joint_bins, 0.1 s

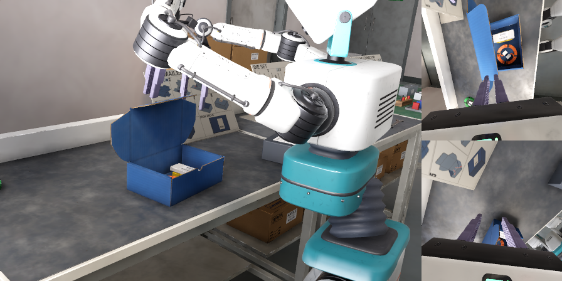R joints 105 22 -96 57 -71 92 -68, 592 -147 997, 1 14 -99, -97 -23 -4, 60. L joints 120 37 -93 93 104 -94 -38, 508 164 1097, 26 -4 -97, -96 7 -26, 14. Torso joints 311. Base. Camera -281 1077 1350, 52 -80 -30, -83 -56 7

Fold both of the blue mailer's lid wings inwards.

127 128 128 128 128 128 128 119 124 130 126 112 128 128 107 87 129 128 128 128
